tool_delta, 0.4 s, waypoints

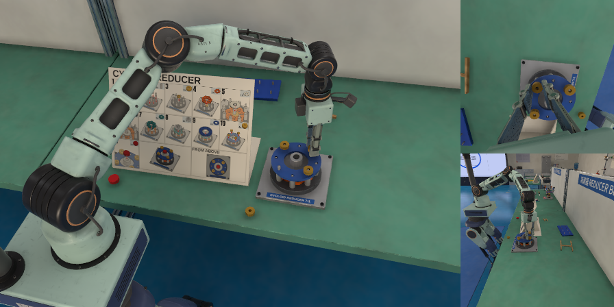R 151 921 859, -1 100 0, 9 0 -100, 24. Base. Camera 1024, -6 74 67, 100 8 0

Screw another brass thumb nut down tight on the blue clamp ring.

R499498499500499613494 B500500500
